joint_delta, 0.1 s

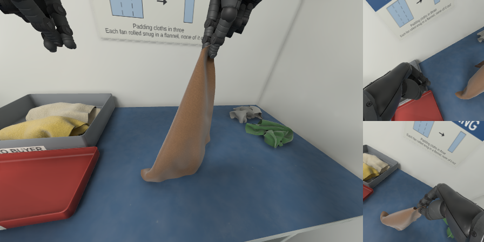R joints 153 31 -75 81 -83 100 -122, 541 -115 1115, 0 20 -98, 100 2 0, 0, tips 14 39 125, 24 48 125, 7 49 126, -10 43 56, -22 42 51. L joints 159 33 -83 81 102 -97 57, 537 129 1114, -1 -18 -98, -100 -1 1, 0, tips 14 -51 118, 27 -50 126, 3 -45 125, -10 -41 61, -21 -40 55. Torso joints 67. Base. Head -10 12. Camera 284 -16 1131, 82 -17 -55, -16 -98 7

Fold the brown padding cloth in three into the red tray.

Rt506536481i494484492m497482489r500500500l500500500 Lt497505503i499500500m499496501r500500500l500500500 B500500500
